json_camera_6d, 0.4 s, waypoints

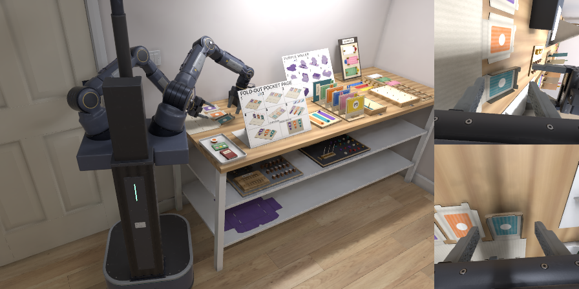R 94 -209 1956, -31 88 36, 48 47 -74, 83. L -46 -192 1938, 75 21 62, 46 -85 -26, 65. Base. Camera 945, 2 -84 -53
{"right": {"position": [0.094, -0.209, 1.956], "rotation": [0.823, 0.056, 0.565, 0.477, 0.472, -0.741], "gripper": 0.083}, "left": {"position": [-0.046, -0.192, 1.938], "rotation": [-0.473, -0.478, 0.740, 0.455, -0.852, -0.259], "gripper": 0.065}, "base": [0.000, 0.000, 0.000]}

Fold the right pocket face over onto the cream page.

{"right": {"position": [0.127, -0.189, 1.954], "rotation": [0.853, -0.041, 0.520, 0.475, 0.474, -0.741], "gripper": 0.100}, "left": {"position": [-0.145, -0.190, 1.949], "rotation": [-0.466, -0.479, 0.744, 0.457, -0.850, -0.262], "gripper": 0.065}, "base": [0.000, 0.000, -0.001]}
